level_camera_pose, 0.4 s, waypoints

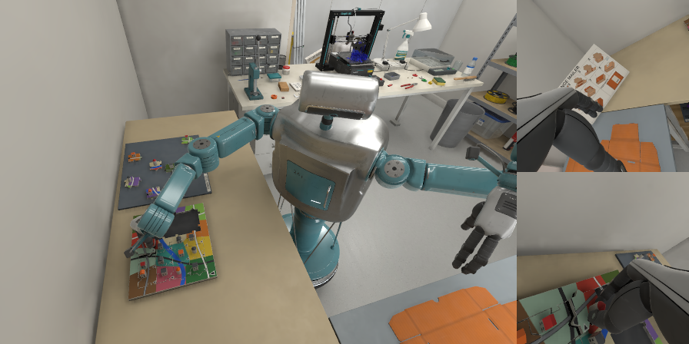R -316 733 448, -1 100 -1, -72 1 69, 4, tips 16 33 124, 16 58 125, 6 45 64. L 455 451 292, 0 100 0, 59 0 81, 96, tips 15 12 123, 21 -106 124, 4 -106 125. Base. Camera 1578, 3 68 74, 100 -5 0
R421683362499600499428501569004t500500500i500500500m500500500 L614613323500600500559500581096t500500500i500500500m500500500 B500500500

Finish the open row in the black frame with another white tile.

R421684362502600499427502569000t501506499i501494498
